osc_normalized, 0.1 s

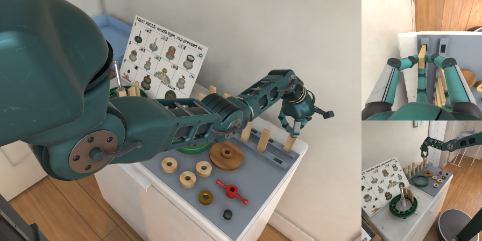R 726 76 124, 14 -10 -99, -96 22 -16, 10, tips 0 -13 152, 13 7 152, -11 6 151. Base. Camera 79 -269 789, 36 61 -71, 87 -50 1

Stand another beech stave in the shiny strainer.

[-0.006, 0.019, 0.057, 0.000, 0.000, 0.000, 1.00, 0.000, 0.000, 0.000, 0.000, 0.000, 0.000, 0.000, 0.000, 0.000, 0.000, 0.000, 0.000]
